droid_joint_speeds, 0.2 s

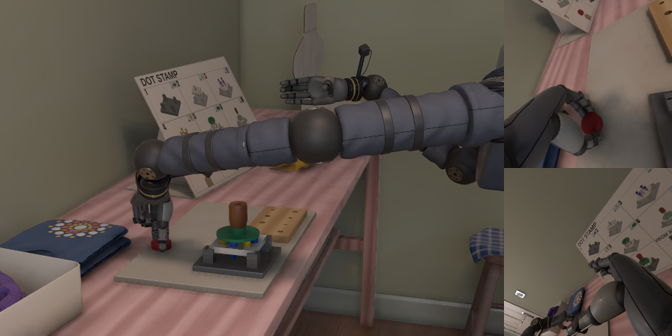R joints 25 25 10 100 -93 60 -132, 597 -226 260, 14 99 6, 99 -14 -3, 96, tips 15 -12 123, 21 106 124, 4 106 125, -13 107 122, -28 104 102. L joints 84 37 -102 39 134 -58 -67, 694 324 26, 0 0 -100, -57 82 0, 32, tips 15 -24 124, 24 -71 125, 6 -71 125, -10 -40 63, -21 -39 56. Torso joints 681. Base. Camera -49 1543 562, 39 -88 -26, -91 -41 0

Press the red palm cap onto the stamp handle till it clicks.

[0.00, 0.01, 0.00, 0.01, 0.00, 0.00, 0.02, 0.00, 0.000, 0.000, 0.000, 0.000, 0.000, 0.000, 0.000, 0.000, 0.000, 0.000, 0.000, 0.000, 0.000, 0.000, 0.000, 0.19, 0.06, -0.27, 0.15, 0.18, 0.05, 0.05, 0.81, 0.003, -0.007, -0.005, -0.005, 0.006, 0.001, 0.000, 0.006, -0.001, 0.000, 0.000, -0.008, -0.003, 0.000, -0.008, -0.004, 0.000, 0.000, 0.00]
